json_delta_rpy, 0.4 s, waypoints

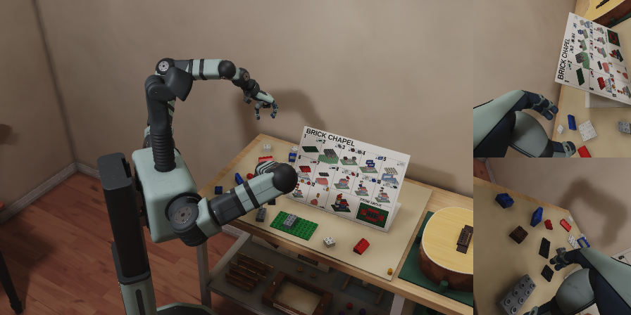R 416 76 92, 0 0 -100, 46 89 0, 78, tips 12 -6 104, 20 85 106, 5 84 105, -8 34 55. L 514 276 331, 0 0 -100, -100 8 0, 45, tips 12 -10 104, 20 -68 105, 5 -68 105, -9 -34 55. Base. Camera -155 -1275 1335, 27 77 -58, 94 -35 -2

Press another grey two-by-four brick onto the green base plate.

{"right": {"position": {"x": 0.3, "y": -0.4, "z": -10.9}, "rotation": {"roll": 0.1, "pitch": 0.0, "yaw": 0.0}, "thumb": {"thumb_x": 0.1, "thumb_y": 0.1, "thumb_z": 0.0}, "index": {"index_x": 0.4, "index_y": 0.4, "index_z": -0.3}, "middle": {"middle_x": 0.0, "middle_y": -0.4, "middle_z": -0.1}, "ring": {"ring_x": 0.0, "ring_y": 0.0, "ring_z": -0.7}}, "left": {"position": {"x": 0.7, "y": -0.4, "z": -0.2}, "rotation": {"roll": 0.0, "pitch": 0.1, "yaw": 0.0}, "thumb": {"thumb_x": -0.1, "thumb_y": -0.1, "thumb_z": 0.0}, "index": {"index_x": 0.4, "index_y": -0.4, "index_z": 0.0}, "middle": {"middle_x": 0.0, "middle_y": 0.1, "middle_z": 0.0}, "ring": {"ring_x": 0.0, "ring_y": -0.1, "ring_z": -0.2}}, "base": {"forward": 0.0, "left": 0.1, "turn_left": 0.0}}
